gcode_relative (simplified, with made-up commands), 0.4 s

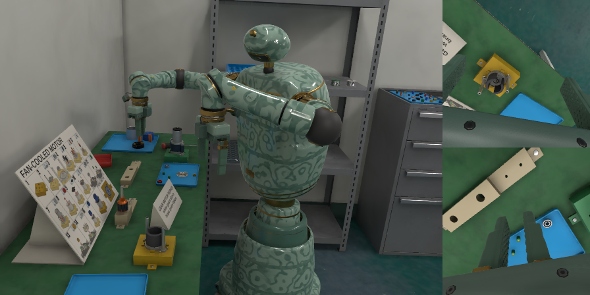R 479 -362 160, 0 0 -100, -78 -63 0, 18. L 481 286 269, 0 0 -100, 0 100 0, 110. Base. Camera 951 1184 672, -46 -82 -33, -88 47 5

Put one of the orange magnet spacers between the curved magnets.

T1 G91 G1 X-0.3 Y-0.1 Z0.1
M100 (base) -5.6 -36.0 -6.8
